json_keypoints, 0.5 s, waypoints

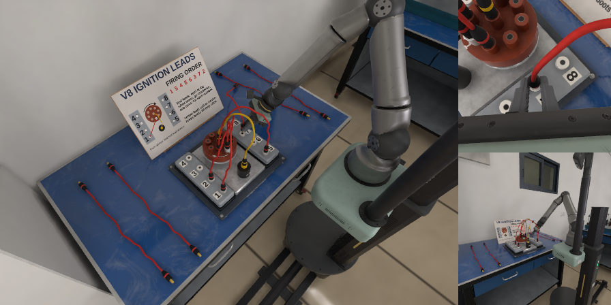R 483 184 914, 32 48 -82, 84 -54 0, 15. Base. Camera 12 725 1768, 41 -39 -82, -69 -72 0
{"arm": {"points": [445.5, 125.9, 1011.8, 468.5, 193.6, 913.8, 498.2, 174.4, 913.9]}, "base": [0.0, 0.0, 0.000]}

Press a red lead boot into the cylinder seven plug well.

{"arm": {"points": [445.6, 126.7, 1003.8, 474.9, 190.4, 905.9, 491.9, 179.4, 905.9]}, "base": [0.0, 0.2, 0.000]}
